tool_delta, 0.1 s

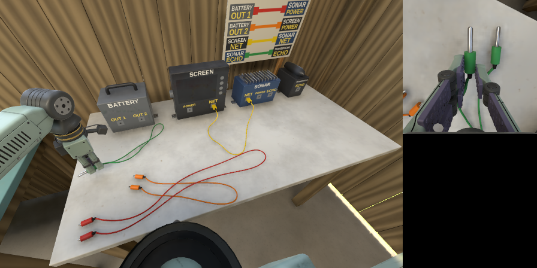R -367 464 293, -5 100 -4, -65 0 76, 14. Base. Head -17 47. Camera 1321, 0 73 69, 100 0 0

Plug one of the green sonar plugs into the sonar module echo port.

R506488491500500500486 B500500500
